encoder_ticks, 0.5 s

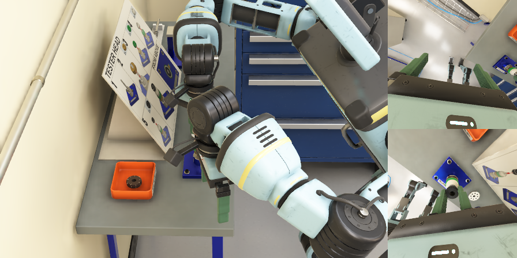R joints 131 38 -90 115 -82 92 -144, 454 -145 111, 0 0 -100, 64 -77 0, 27. L joints 131 38 -75 99 -79 109 -117, 507 190 211, 0 0 -100, 0 -100 0, 110. Torso joints 330. Base. Camera 743 1085 1091, -17 -77 -61, -97 24 -3
3540,2485,1019,3352,1120,3095,414,27,3543,2482,1192,3172,1147,3286,721,110,330,0,0,2048

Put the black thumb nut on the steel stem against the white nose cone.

3532,2488,1014,3357,1111,3085,594,0,3543,2482,1191,3171,1146,3286,721,110,330,0,0,2048
